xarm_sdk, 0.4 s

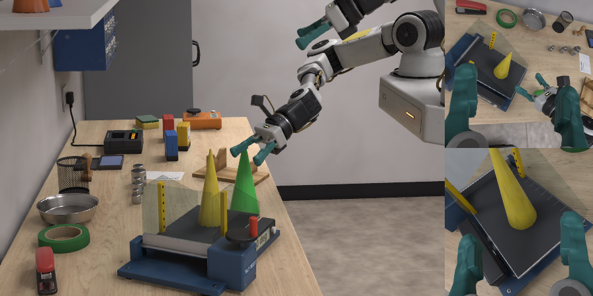R 507 23 188, 75 46 -48, 52 -86 0, 72. L 407 152 466, 80 -22 -56, -20 -98 10, 72. Camera 661 1580 645, -6 -96 -27, -100 7 -1
right.set_servo_cartesian([507.2, 23.1, 187.7, -179.5, -61.5, 30.8])
right.set_gripper_position(850)
left.set_servo_cartesian([406.9, 152.0, 465.9, 170.1, -55.5, -3.4])
left.set_gripper_position(850)

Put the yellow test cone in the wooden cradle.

right.set_servo_cartesian([535.8, 54.4, 151.6, -179.7, -74.6, 31.2])
left.set_servo_cartesian([407.0, 152.2, 465.7, 170.0, -55.6, -3.3])
